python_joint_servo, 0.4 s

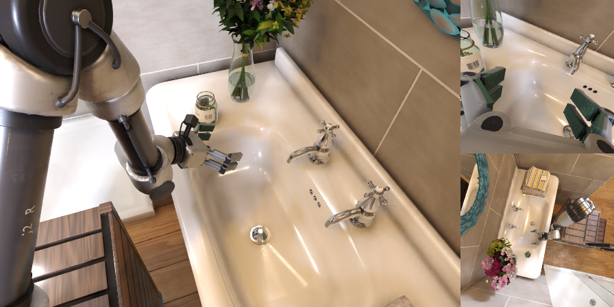R joints -46 32 142 -149 56 -3, 686 291 905, 84 25 -48, 28 -96 -1, 111. Camera 516 -232 1522, 22 61 -76, 94 -33 1
arm.servo_j([-0.798, 0.556, 2.477, -2.602, 0.981, -0.050])
arm.gripper.move(0.111)

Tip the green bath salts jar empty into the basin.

arm.servo_j([-0.963, 0.709, 2.360, -2.671, 1.247, -0.032])
